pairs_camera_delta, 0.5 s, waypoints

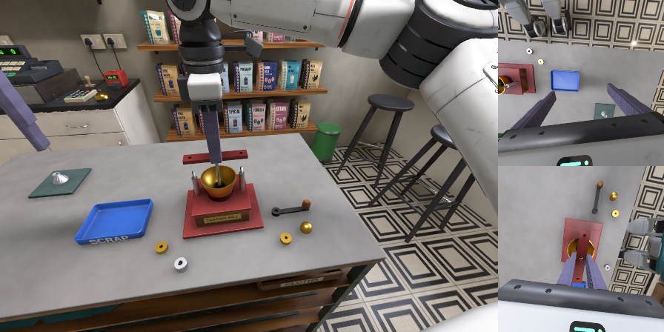R -73 -28 420, 0 78 62, 16 62 -77, 24. L -413 -25 302, 0 78 63, -94 22 -27, 128. Base. Camera 434, 0 -78 -63

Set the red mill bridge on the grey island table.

R: position x=+25 y=+38 z=-59 rotation rx=+0.0 ry=-0.1 rz=-0.2 grip=-24 | L: position x=+0 y=+0 z=+0 | base forward=-1 left=+0 turn_left=+0.0
